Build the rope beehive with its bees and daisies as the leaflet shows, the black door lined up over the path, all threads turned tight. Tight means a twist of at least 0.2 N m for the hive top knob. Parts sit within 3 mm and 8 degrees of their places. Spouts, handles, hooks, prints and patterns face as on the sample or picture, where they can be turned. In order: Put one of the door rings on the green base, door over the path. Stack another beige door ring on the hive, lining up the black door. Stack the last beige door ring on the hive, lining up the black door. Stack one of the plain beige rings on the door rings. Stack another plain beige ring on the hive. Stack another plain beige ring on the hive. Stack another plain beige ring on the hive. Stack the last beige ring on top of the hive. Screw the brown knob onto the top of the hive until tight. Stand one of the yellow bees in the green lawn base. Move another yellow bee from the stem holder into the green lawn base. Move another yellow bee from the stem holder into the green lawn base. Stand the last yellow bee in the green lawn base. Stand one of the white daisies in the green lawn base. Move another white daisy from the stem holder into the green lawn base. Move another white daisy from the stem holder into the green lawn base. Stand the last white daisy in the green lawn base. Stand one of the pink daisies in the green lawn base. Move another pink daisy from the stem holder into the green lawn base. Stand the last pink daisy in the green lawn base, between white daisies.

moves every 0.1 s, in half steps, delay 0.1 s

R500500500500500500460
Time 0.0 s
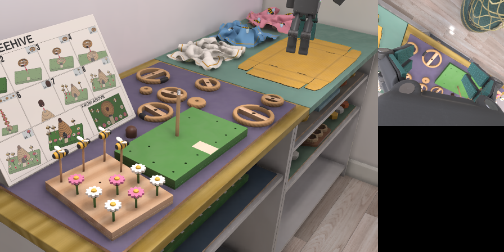C530 R574599538499600501464500407112e600473442

R496506500500502500460
R488514501500504500460
R474530504502508500460
R460548507502514498461
R451562509502518498500
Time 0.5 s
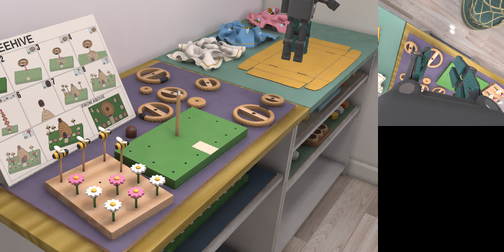C530 R569606539500600501458501409030e593476446

R441572512504520498500e422540526
R441576510504520500500e417546524
R441576510504522500500e437538541
R443576512504522498500e449534550
R445578512504522498500e441544542
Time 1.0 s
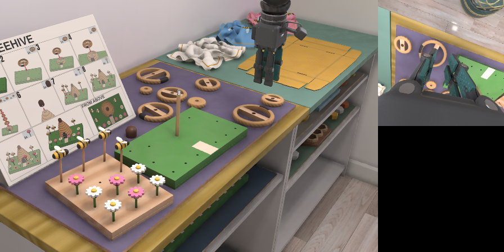C530 R553626543503600504441505419029e574486456

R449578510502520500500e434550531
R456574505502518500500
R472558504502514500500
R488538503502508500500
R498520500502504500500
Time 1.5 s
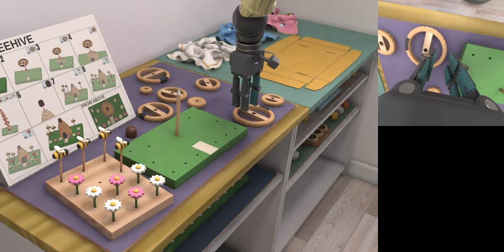C530 R544644545505600504430507429029e559498462

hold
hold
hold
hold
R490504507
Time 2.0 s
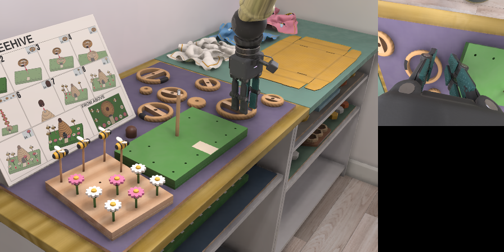C530 R544645545505600505430507429029e559499462

R479510515
R466518524500498502500
R458522531
R464526529500498500500e474532528
R471532522500498500500e476532524
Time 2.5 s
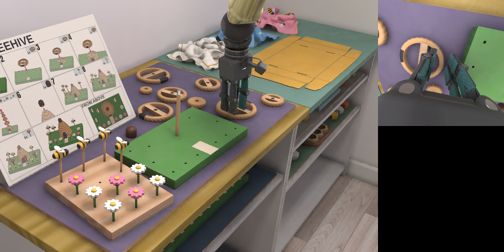C530 R535651552505600505431507428029e554505468

R485532511e483524521
R496526502
R502514498
R500504498
hold
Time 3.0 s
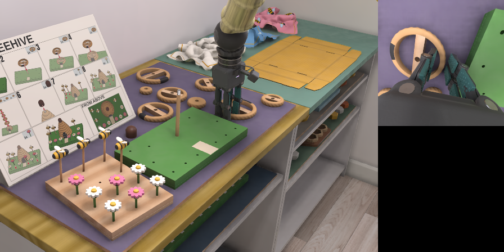C530 R533655553505600505431507428029e551508472

R500498500500500500478
hold
hold
hold
hold
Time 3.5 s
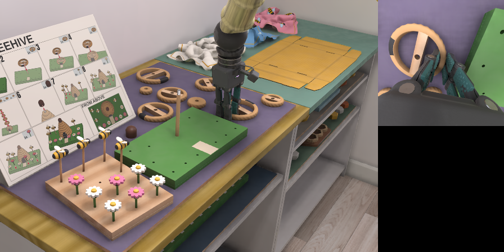C530 R533655553505600505431507428017e551508472

hold
R500486500
R500468500500502500500
R498440496500516500500
R494416494500532500500e516474449
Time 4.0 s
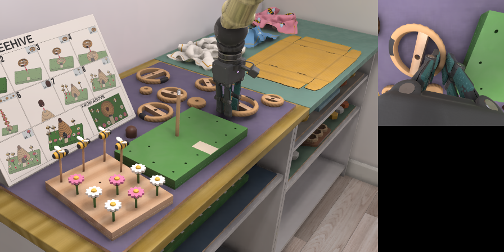C530 R533649553504600504427506431017e553506468

R483402487500544500500e531460456
R473402480498550498500e542454469
R458408471498552498500e542458473
R445416462498552500500e540464475
R433428453500554500500e533470480
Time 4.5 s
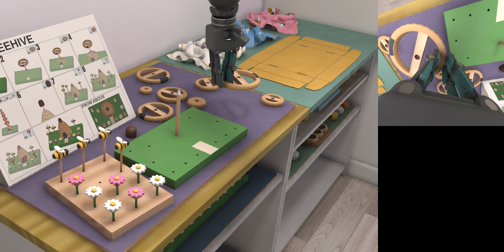C530 R524623546506600501405506471017e563495458

R426442447500554500500e525478486
R420456445500554500500e518484493
R416464442498554502500e514490499
R413470438498554502500e510494503
R414474440500554502500e505496508
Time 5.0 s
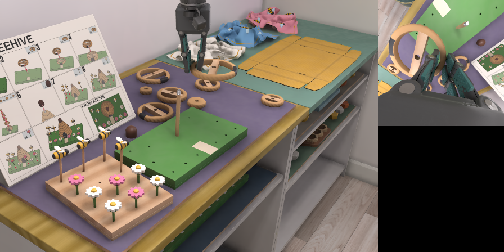C530 R502611531505600498402506521017e567491455

R418486444500552502500e501498516
R428498449498546502500e493506513
R456514467498530502500e493508517
R481524485500516502500e498502526
R496518496e502498522
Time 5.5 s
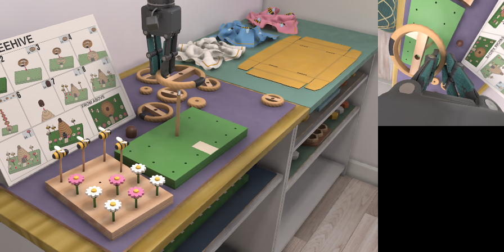C530 R487612520503600497415505553017e566492459

hold
hold
hold
R502506498
R502512498
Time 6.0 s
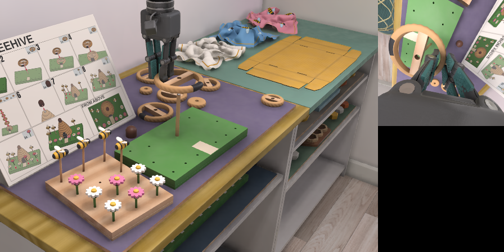C530 R487613520503600497415504553017e566492460

R500514496
R500514496
R500518496498500500500
R500524498
R500522500
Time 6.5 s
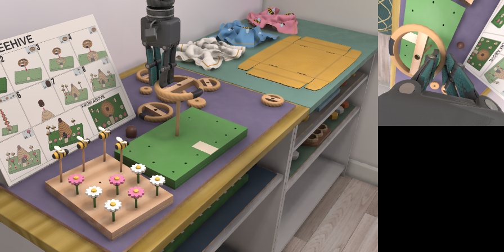C530 R487618520503600496415505553017e564494461

R500518500
hold
hold
hold
R502514500
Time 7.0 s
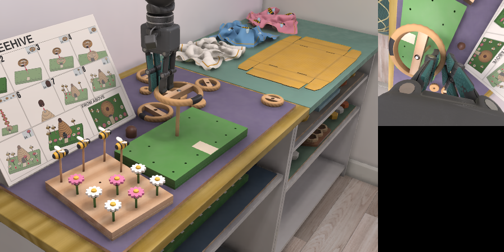C530 R487621520503600496415505553017e563495462

R502532500
R500552500
R500562498
R500568498
R500568500
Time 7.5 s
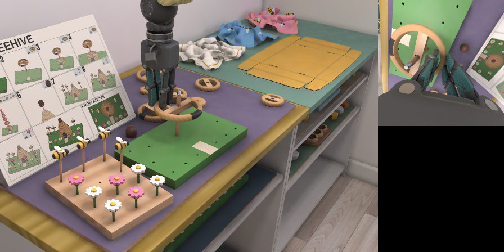C530 R487637520503600496415505553017e558500465

R500568500
R500560498
R500542498
R502526498
hold
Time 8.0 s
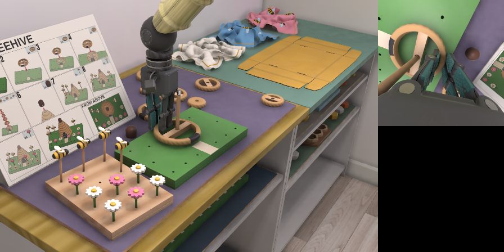C530 R487649520503600496416505553017e552507469

R500502500
hold
hold
R500502500500500500510
hold
hold
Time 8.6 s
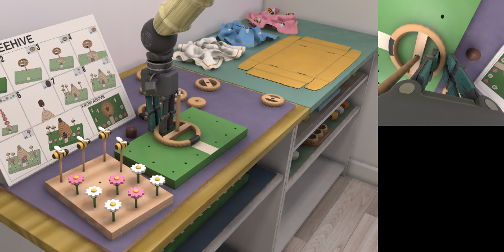C530 R487649520503600496415505553027e552507469

hold
hold
hold
R500486500
R500468500
R500438500
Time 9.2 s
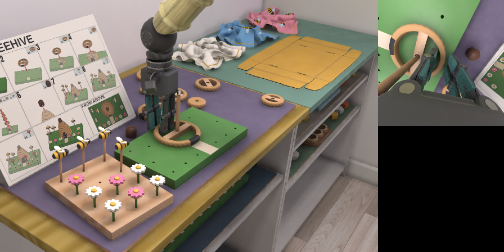C530 R487646520503600496415505553027e553505468

R500416498
R500400498
R500396502
R501404510500488498500
R502420522500474498500
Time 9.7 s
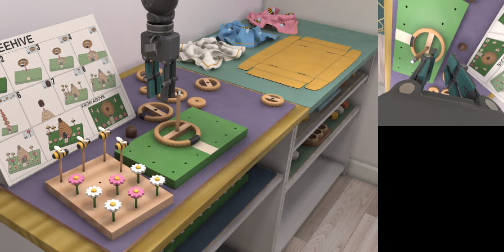C530 R487619521503600496412505548027e563495462

R499454546500454500500
R499490568500434500503
R497514578500426498500
R495520579500426500500
R497520576500426500500
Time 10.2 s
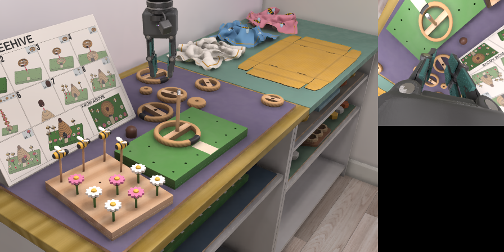C530 R487618540505600499401505488030e568495482

R499522576500426500500
R497526576502426500500
R495526579502426502500
R498526580500426502500
R500528586500426502500
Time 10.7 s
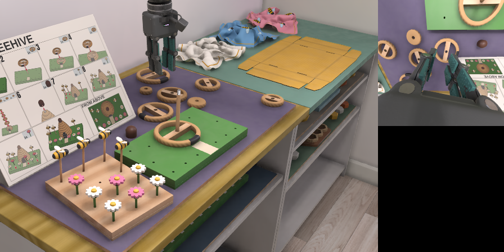C530 R486624559505600503427505431030e572502507

R498530588502426502500
R496530586502426502500
R498528582502426500500
R498530582502426502500
R498530580500426502500
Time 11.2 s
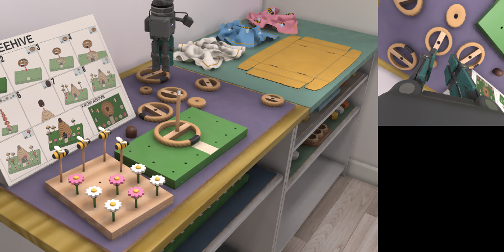C530 R486632583501600506489506401030e578516530

R498530580500426502500e530562580
R497534578502426502500e527566574
R497536574502426502500
R497540568500428502500
R498542560500434502500
